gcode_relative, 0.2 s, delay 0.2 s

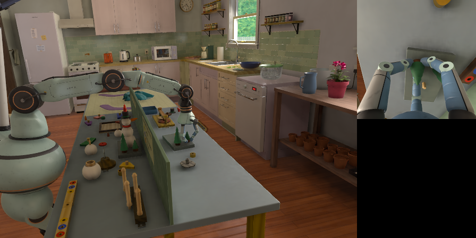R 563 -408 40, 0 -4 -100, -65 76 -3, 19, tips 0 -16 145, 16 9 146, -15 9 145. Base. Camera -411 -1267 554, 69 66 -30, 68 -74 -5

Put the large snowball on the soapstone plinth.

G91 G1 X0.0 Y0.1 Z-1.3 A0.0 B0.0 C0.0 S4.2
